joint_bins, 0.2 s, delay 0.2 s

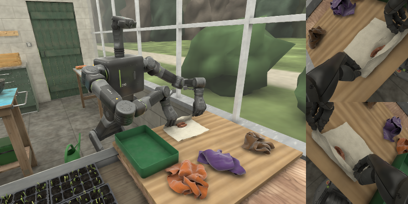R joints 67 5 -87 104 -128 92 -81, 317 113 828, -41 11 -91, 91 2 -41, 0, tips 16 47 121, 23 56 125, 5 55 125, -12 51 122, -27 53 109. L joints 25 54 -21 110 65 -91 3, 380 312 834, -39 11 -92, -79 48 39, 0, tips 15 -42 125, 22 -52 126, 5 -48 126, -13 -47 121, -28 -49 110. Torso joints 282. Base. Camera 983 -700 1379, -66 66 -36, 72 69 -4

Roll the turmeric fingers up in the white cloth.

126 130 131 120 136 122 119 0 128 128 128 128 128 128 128 128 128 128 128 128 128 128 128 139 119 119 113 125 119 126 0 128 128 128 128 128 128 128 128 128 128 128 128 128 128 128 128 128 128 128
